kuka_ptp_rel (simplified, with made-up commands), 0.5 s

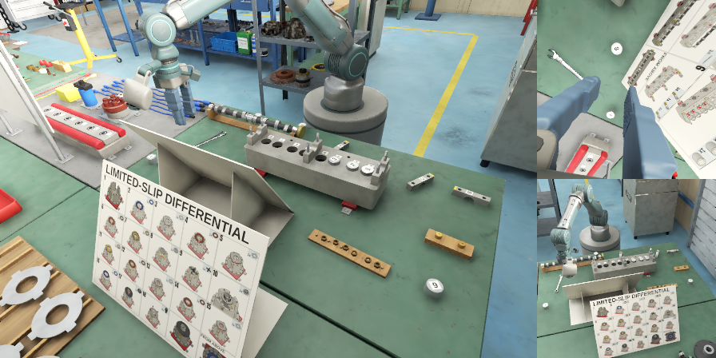R joints 24 37 69 2 73 51, 629 -260 194, 3 2 -100, 97 26 3, 41. Torso joints 83. Base. Camera 1149 429 633, -61 -46 -64, -55 83 -7

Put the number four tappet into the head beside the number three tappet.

PTP_REL {A1 5.18, A2 13.70, A3 -23.05, A4 -3.87, A5 6.62, A6 -7.91}
